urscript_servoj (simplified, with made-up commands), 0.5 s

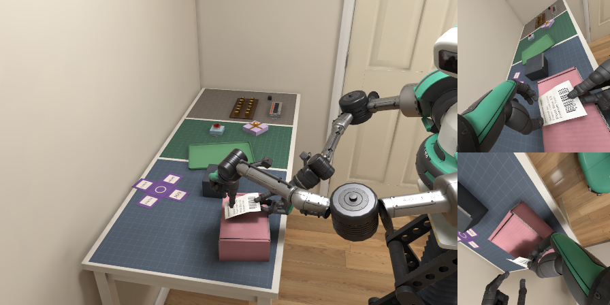R joints 67 35 -92 108 21 -62 -105, 537 -25 134, 96 26 -13, -13 -2 -99, 0, tips 15 41 124, 24 50 126, 6 53 124, -10 43 56, -22 42 51. L joints 76 14 -73 50 91 -58 -36, 624 6 157, 0 -1 -100, -45 89 -1, 36, tips 15 -21 125, 23 -72 125, 6 -72 125, -10 -40 66, -22 -39 60. Torso joints 352. Base. Camera 419 933 888, 18 -84 -51, -98 -20 -2
right: servoj([1.1623, 0.6092, -1.6030, 1.8812, 0.3631, -1.0792, -1.8266])
right: rq_move(255)
right: set_thumb([0.015, 0.041, 0.124])
right: set_index([0.024, 0.050, 0.126])
right: set_middle([0.006, 0.053, 0.124])
right: set_ring([-0.010, 0.043, 0.056])
right: set_little([-0.022, 0.042, 0.051])
left: servoj([1.3255, 0.2453, -1.2740, 0.8672, 1.5862, -1.0120, -0.6258])
left: rq_move(161)
left: set_thumb([0.015, -0.021, 0.125])
left: set_index([0.023, -0.072, 0.125])
left: set_middle([0.006, -0.072, 0.125])
left: set_ring([-0.010, -0.040, 0.066])
left: set_little([-0.022, -0.039, 0.060])
set_torso([0.352])
set_base([0.000, 0.000, 0.0000])

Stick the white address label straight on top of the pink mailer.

right: servoj([1.2494, 0.5083, -1.5426, 1.7232, 0.8237, -1.2223, -2.0338])
right: rq_move(254)
right: set_thumb([0.017, 0.053, 0.120])
right: set_index([0.023, 0.045, 0.124])
right: set_middle([0.006, 0.048, 0.122])
right: set_ring([-0.010, 0.042, 0.056])
right: set_little([-0.021, 0.041, 0.052])
left: servoj([1.2982, 0.2447, -1.3288, 0.9009, 1.5894, -0.9477, -0.5997])
left: set_middle([0.006, -0.072, 0.126])
left: set_little([-0.021, -0.039, 0.060])
set_base([0.000, 0.000, 0.0001])
